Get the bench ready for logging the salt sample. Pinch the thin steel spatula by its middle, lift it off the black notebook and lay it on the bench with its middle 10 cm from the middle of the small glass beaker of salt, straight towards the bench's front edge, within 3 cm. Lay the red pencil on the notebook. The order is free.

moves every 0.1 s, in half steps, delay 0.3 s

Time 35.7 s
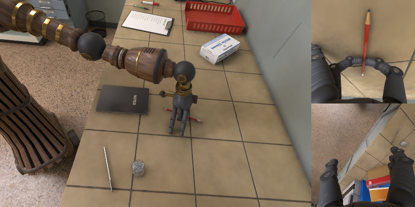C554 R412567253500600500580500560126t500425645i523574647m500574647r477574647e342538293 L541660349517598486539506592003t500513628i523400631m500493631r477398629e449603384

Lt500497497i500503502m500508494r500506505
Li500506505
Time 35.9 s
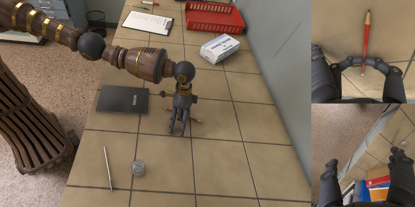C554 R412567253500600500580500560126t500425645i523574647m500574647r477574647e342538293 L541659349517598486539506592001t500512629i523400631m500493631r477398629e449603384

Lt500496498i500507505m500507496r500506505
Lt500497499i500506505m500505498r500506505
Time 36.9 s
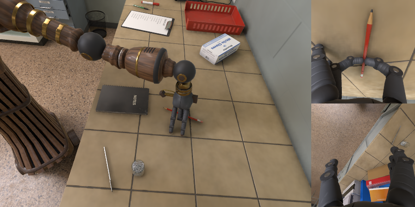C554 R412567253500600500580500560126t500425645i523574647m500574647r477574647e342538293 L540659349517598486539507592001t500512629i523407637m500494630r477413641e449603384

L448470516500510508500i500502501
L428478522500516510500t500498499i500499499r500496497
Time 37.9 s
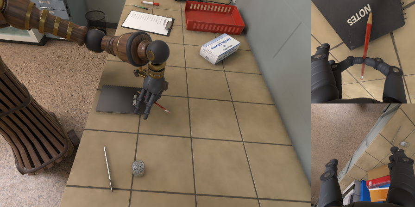C554 R412567253500600500580500560126t500425645i523574647m500574647r477574647e342538293 L502649359497599484563514576000t500512628i523417643m500494630r477420644e442620422

L418512520501518504500t500495497i500502501
L440518512502512502500
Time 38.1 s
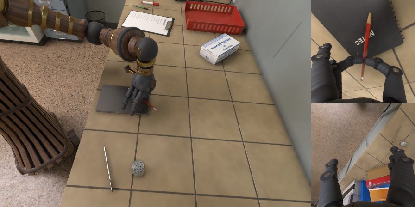C554 R412567253500600500580500560126t500425645i523574647m500574647r477574647e342538293 L493649361494599484568516572000t500512629i523420644m500494631r477421644e441618428

L466522505500508502500
L487522503m500507496r500501500
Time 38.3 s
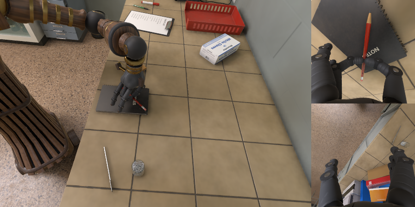C554 R412567253500600500580500560126t500425645i523574647m500574647r477574647e342538293 L482650364492599486573516566000t500512629i523420644m500494631r477421645e440612439

L498518502t500497499m500504498r500500499
L500510500t500498499i500496498r500496498
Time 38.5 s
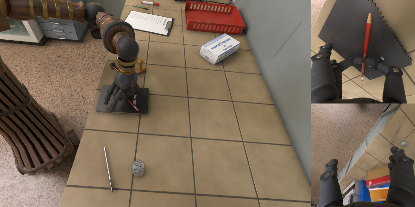C554 R411567253500600500580500560126t500425645i523574647m500574647r477574647e342538293 L477653365491599487576515563000t500512629i523421645m500494631r477422645e439606446

Li500494497r500493497
Li500492496r500492496
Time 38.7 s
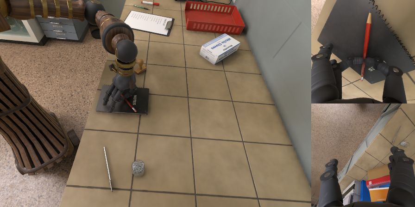C554 R412567253500600500580500560126t500425645i523574647m500574647r477574647e342538293 L476655365491599486576516562000t500512629i523422645m500494631r477422645e439605447

Lr500494497
hold
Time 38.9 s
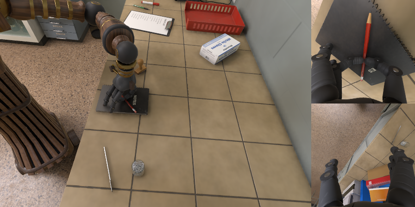C554 R412567253500600500580500560126t500425645i523574647m500574647r477574647e342538293 L476656365490599486576516562000t500512629i523421644m500494631r477421644e439606447

Lt500499499i500499500m500502499r500499500
L500498502t500499500i500502501m500501500r500502501
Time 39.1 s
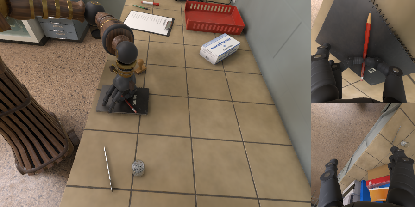C554 R412567253500600500580500560126t500425645i523574647m500574647r477574647e342538293 L476656365490599486576516562000t500512629i523415642m500494631r477415642e439606447

L500496502t500501500m500499500r500503502
L500496500t500503500m500497500
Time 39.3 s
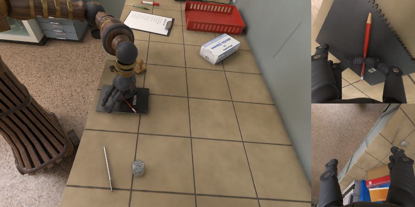C554 R412567253500600500580500560126t500425645i523574647m500574647r477574647e342538293 L476656365490599486576516562000t500512629i523414641m500494631r477413641e439606447

L500494500t500505500m500496500
L500490500t500508500i500496498m500490500r500496498
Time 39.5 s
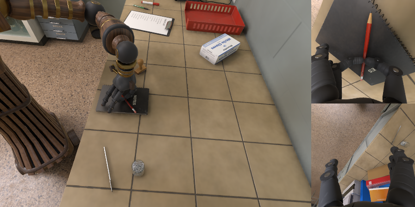C554 R412567253500600500580500560126t500425645i523574647m500574647r477574647e342538293 L476656365490599486576516562001t500513629i523415642m500494631r477415642e439606447

L498484500t500514501i500489493m500483499r500489493
L498476500t500512500i500487491m500484499r500488492
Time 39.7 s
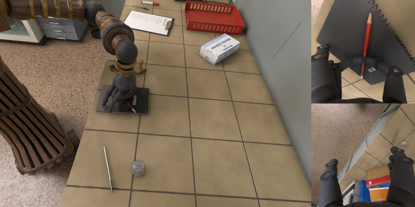C554 R412567253500600500580500560126t500425645i523574647m500574647r477574647e342538293 L476655365490599486576516562005t500514629i523416642m500492631r477416642e439605447

L494468491i500488491r500490493
L487462473i500490492r500491493
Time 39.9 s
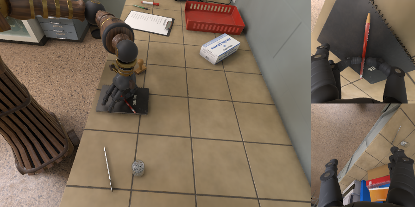C554 R412567253500600500580500560126t500425645i523574647m500574647r477574647e342538293 L476654365490599486576516562016t500519629i523413641m500485631r477412641e439604447

L482464458t500502500r500493494
L480470449i500496497
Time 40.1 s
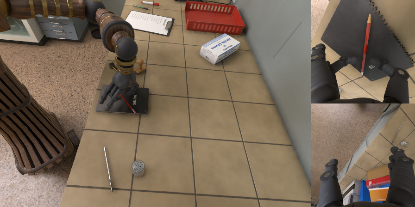C554 R412567253500600500580500560126t500425645i523574647m500574647r477574647e342538293 L476651365490599486576516562030t500525629i523406636m500477630r477406637e439603448

L480474457i500498498r500497497
L488472477
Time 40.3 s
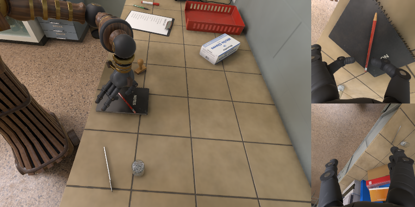C554 R412567253500600500580500560126t500425645i523574647m500574647r477574647e342538293 L474647361490599486576516562035t500527629i523401632m500475630r477402633e440607444

L495476493
hold
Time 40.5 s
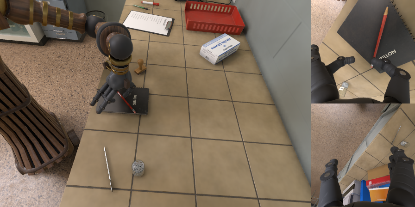C554 R412567253500600500580500560126t500425645i523574647m500574647r477574647e342538293 L472644355490599486576517562036t500528629i523398630m500474630r477399630e440615436

Li500499500
hold
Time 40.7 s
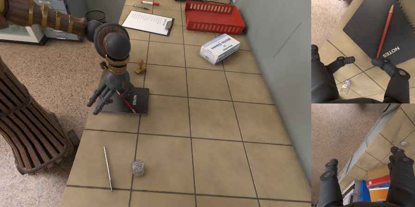C554 R412567253500600500580500560126t500425645i523574647m500574647r477574647e342538293 L471641354490599486576516563036t500528629i523398629m500474630r477398629e440619432

hold
hold
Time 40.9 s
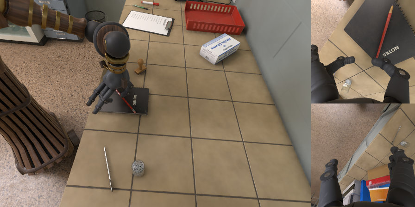C554 R412567253500600500580500560126t500425645i523574647m500574647r477574647e342538293 L471640354490599486576516562036t500528629i523398629m500474630r477398629e440619431

hold
hold
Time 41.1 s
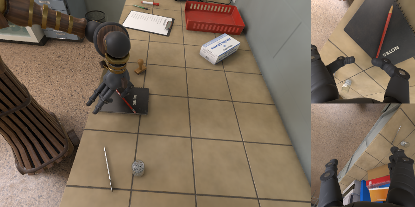C554 R412567253500600500580500560126t500425645i523574647m500574647r477574647e342538293 L471640354490599486576516562036t500528629i523397629m500474630r477398629e440619431

hold
hold
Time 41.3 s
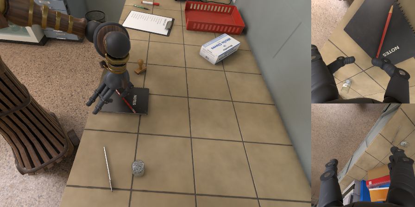C554 R412567253500600500580500560126t500425645i523574647m500574647r477574647e342538293 L471640354490599486576516562036t500528629i523397629m500474630r477398629e440619431

hold
hold
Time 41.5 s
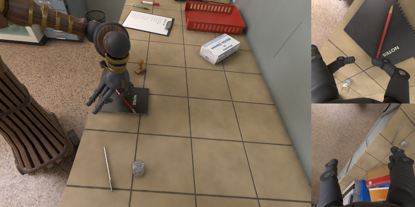C554 R412567253500600500580500560126t500425645i523574647m500574647r477574647e342538293 L471640354490599486576516562036t500528629i523397629m500474630r477398629e440619431

hold
hold
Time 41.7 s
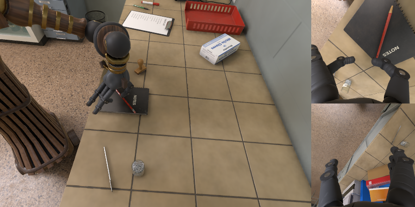C554 R412567253500600500580500560126t500425645i523574647m500574647r477574647e342538293 L471640354490599486576516562036t500528629i523397629m500474630r477398629e440619431

hold
hold
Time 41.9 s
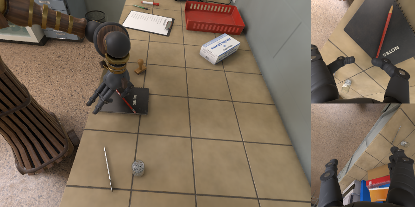C554 R412567253500600500580500560126t500425645i523574647m500574647r477574647e342538293 L471640354490599486576516562036t500528629i523397629m500474630r477398629e440619431

done
